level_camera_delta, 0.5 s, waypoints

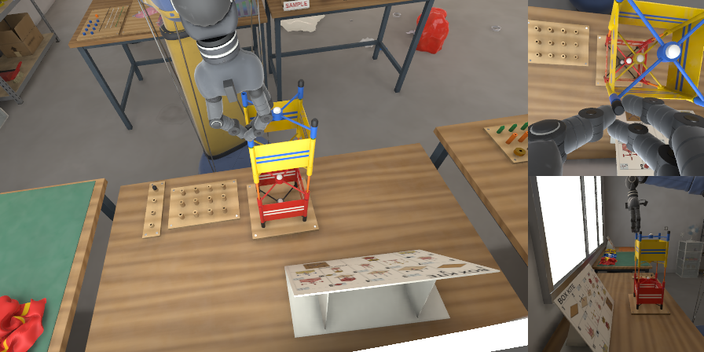R -61 400 420, 10 99 10, 99 -11 12, 0, tips 0 -12 176, 15 15 178, -15 1 174. Base. Camera 869, -5 80 60, 100 7 0

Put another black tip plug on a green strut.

R500504501t500513494i500482492m500498499 B500500500
